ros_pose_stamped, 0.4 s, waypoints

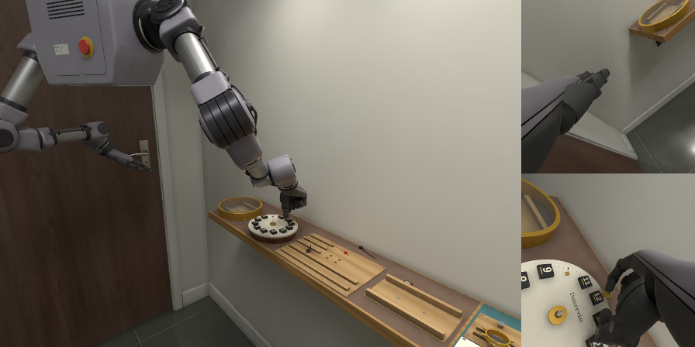R 263 -469 54, 2 -3 -100, 100 -4 2, 13, tips 15 27 108, 23 67 110, 5 43 74, -11 41 66, -27 37 59. L 241 239 108, 0 0 -100, -82 57 -1, 29, tips 56 -104 75, 30 -143 96, 5 -153 102, -20 -145 97, -44 -123 85. Base. Camera -623 -716 466, 89 36 -28, 37 -93 0
right_pose: {position: {x: 0.2629, y: -0.4690, z: 0.0539}, orientation: {x: 0.722, y: 0.692, z: -0.004, w: 0.020}}
right_gripper: {position: 0.0132}
right_thumb: {thumb_x: 0.0154, thumb_y: 0.0267, thumb_z: 0.1084}
right_index: {index_x: 0.0227, index_y: 0.0665, index_z: 0.1102}
right_middle: {middle_x: 0.0050, middle_y: 0.0432, middle_z: 0.0741}
right_ring: {ring_x: -0.0114, ring_y: 0.0405, ring_z: 0.0655}
right_little: {little_x: -0.0270, little_y: 0.0374, little_z: 0.0594}
left_pose: {position: {x: 0.2410, y: 0.2390, z: 0.1080}, orientation: {x: -0.465, y: 0.885, z: -0.002, w: 0.001}}
left_gripper: {position: 0.0293}
left_thumb: {thumb_x: 0.0556, thumb_y: -0.1038, thumb_z: 0.0747}
left_index: {index_x: 0.0303, index_y: -0.1429, index_z: 0.0964}
left_middle: {middle_x: 0.0050, middle_y: -0.1534, middle_z: 0.1024}
left_ring: {ring_x: -0.0201, ring_y: -0.1447, ring_z: 0.0972}
left_little: {little_x: -0.0444, little_y: -0.1225, little_z: 0.0851}
base: {forward: 0.0000, left: 0.0000, turn_left: 0.000}

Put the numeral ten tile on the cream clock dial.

right_pose: {position: {x: 0.2570, y: -0.4720, z: 0.0607}, orientation: {x: 0.540, y: 0.842, z: 0.004, w: 0.011}}
right_gripper: {position: 0.0133}
right_thumb: {thumb_x: 0.0155, thumb_y: 0.0268, thumb_z: 0.1084}
right_index: {index_x: 0.0230, index_y: 0.0667, index_z: 0.1102}
right_middle: {middle_x: 0.0050, middle_y: 0.0431, middle_z: 0.0741}
right_ring: {ring_x: -0.0115, ring_y: 0.0404, ring_z: 0.0650}
right_little: {little_x: -0.0272, little_y: 0.0373, little_z: 0.0595}
left_pose: {position: {x: 0.2411, y: 0.2389, z: 0.1080}, orientation: {x: -0.465, y: 0.885, z: -0.002, w: 0.002}}
left_gripper: {position: 0.0288}
left_thumb: {thumb_x: 0.0554, thumb_y: -0.1039, thumb_z: 0.0746}
left_index: {index_x: 0.0300, index_y: -0.1428, index_z: 0.0966}
left_middle: {middle_x: 0.0050, middle_y: -0.1529, middle_z: 0.1029}
left_ring: {ring_x: -0.0201, ring_y: -0.1446, ring_z: 0.0973}
left_little: {little_x: -0.0442, little_y: -0.1228, little_z: 0.0853}
